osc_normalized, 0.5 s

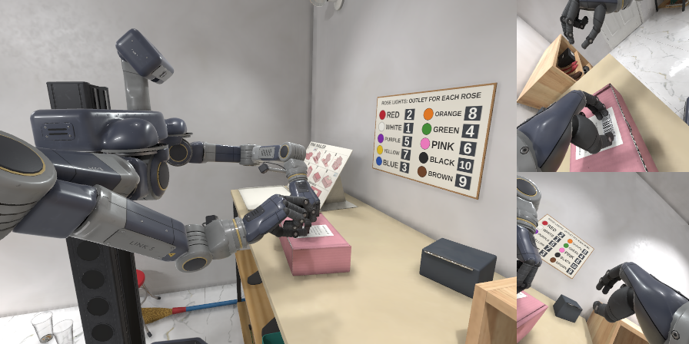R 428 -274 189, 89 13 -44, 43 7 90, 21, tips 15 29 124, 24 64 126, 7 64 125, -10 40 66, -21 39 60. L 469 -78 89, 0 0 -100, -7 100 0, 32, tips 15 -23 124, 24 -69 125, 7 -69 125, -9 -41 66, -22 -39 59. Base. Camera 275 -780 414, 11 97 -21, 99 -11 -2

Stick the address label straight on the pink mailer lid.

[0.004, 0.000, -0.002, 0.000, 0.000, 0.000, 0.16, 0.000, -0.073, 0.002, 0.000, 0.081, 0.000, 0.000, 0.081, 0.000, 0.000, 0.000, 0.000, 0.000, 0.000, 0.000, 0.005, 0.009, 0.146, 0.000, 0.000, 0.000, -0.05, 0.001, 0.066, 0.005, 0.000, -0.073, 0.000, 0.000, -0.091, 0.004, 0.000, 0.000, 0.000, 0.000, 0.000, 0.000, 0.000, 0.000, 0.000]
